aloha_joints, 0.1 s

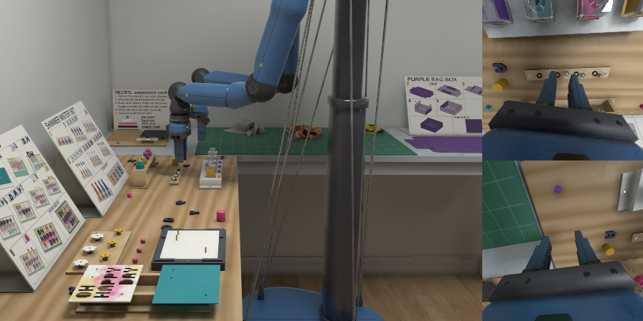R joints 14 -7 103 0 -97 -15, 383 -294 91, 0 0 -100, 0 100 0, 45. L joints -33 12 77 0 -89 20, 439 -20 68, -1 -1 -100, 22 98 -1, 25. Torso joints 816. Base. Camera 250 1958 536, -1 -97 -23, -100 1 1
[-0.577, 0.213, 1.343, 0.008, -1.556, 0.355, 0.26, 0.253, -0.121, 1.804, -0.001, -1.685, -0.257, 0.48, 0.816, 0.000, 0.000, 0.000]

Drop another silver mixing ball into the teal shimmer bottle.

[-0.559, 0.241, 1.202, -0.004, -1.439, 0.390, 0.26, 0.253, -0.122, 1.805, -0.001, -1.685, -0.258, 0.48, 0.816, 0.000, 0.000, 0.000]
